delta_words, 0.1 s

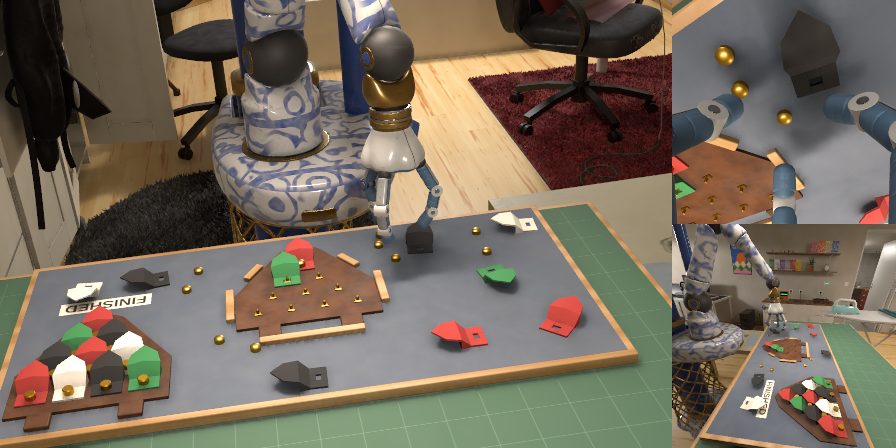R 40 639 1138, 0 100 -10, 62 -8 -78, 62, tips 0 -39 147, 33 19 146, -34 20 147. Base. Camera 707, -4 49 87, 100 8 0

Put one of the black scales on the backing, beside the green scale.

R right 28 down 8 away 10 ccw 15 tipleft 2 close 1i500500500m500500500 B500500500
